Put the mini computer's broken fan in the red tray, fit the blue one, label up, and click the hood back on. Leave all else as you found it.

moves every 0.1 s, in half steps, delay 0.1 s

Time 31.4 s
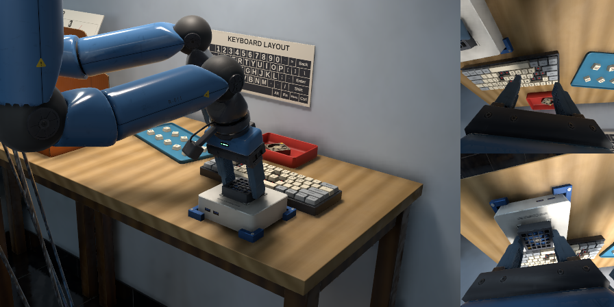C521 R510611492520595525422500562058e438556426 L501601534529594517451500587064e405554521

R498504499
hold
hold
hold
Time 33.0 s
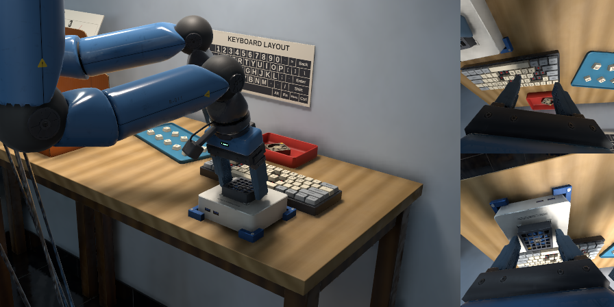C521 R510611492519595524422500562074e438556426 L502601535529594516451500587064e405554522

R500482500
R500460500
R498438499
R494426495
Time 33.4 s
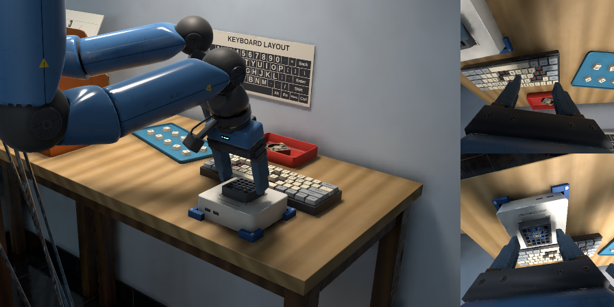C521 R510606492519595524422500562074e438556426 L502601535529594516451500587064e405554522

R482422484
R471430475
R462458467
R459486462
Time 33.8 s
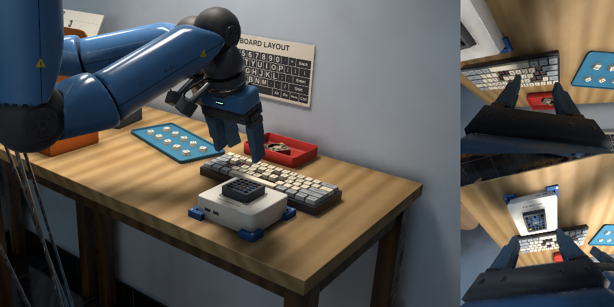C521 R507590488519595524422500562074e437556425 L502601535529594516451500587064e405554522

R467498468
R477500480
R489500491
hold
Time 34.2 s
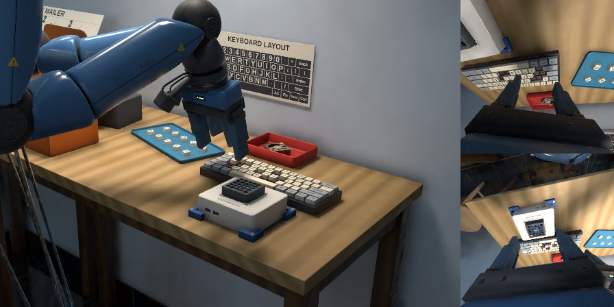C521 R500588482519595524422500562074e430555419 L501601534529594517451500587064e405554522

hold
hold
hold
hold
